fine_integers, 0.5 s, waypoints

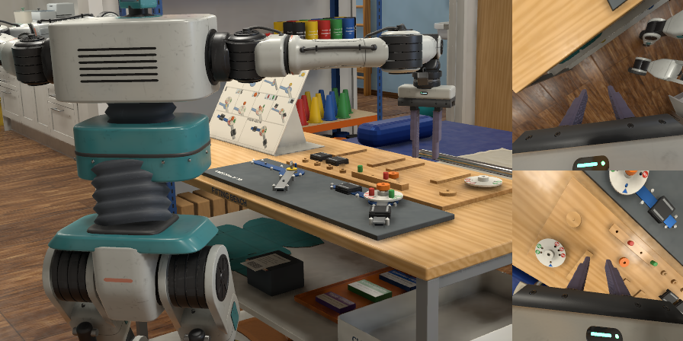R 379 -598 86, 0 1 -100, 25 97 1, 38. L 455 237 162, 0 0 -100, -93 -36 0, 50. Base. Camera -1529 -617 522, 94 22 -24, 22 -98 -4
37897,-59834,8593,-3879,-31158,-131,3753,45483,23665,16157,25896,-17772,-6,5034,0,0,0

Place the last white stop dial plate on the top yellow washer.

35787,-73286,7624,-3861,-31187,2,3753,45492,23660,16155,25888,-17791,-28,5034,-1,0,0
